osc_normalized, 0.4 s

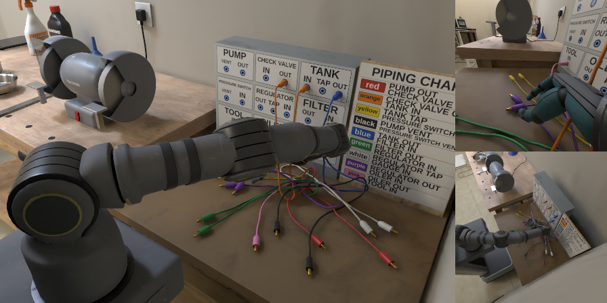R 507 -18 47, -56 37 -74, 47 88 9, 11, tips 13 22 104, 13 56 105, 5 36 62. Base. Camera -118 -407 550, 69 51 -51, 59 -81 -1

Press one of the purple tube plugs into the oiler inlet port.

[-0.146, 0.096, -0.107, -0.070, -0.154, 0.251, 1.00, 0.000, 0.038, -0.008, 0.004, -0.034, -0.008, 0.000, 0.000, 0.000, 0.000, 0.000, 0.000]
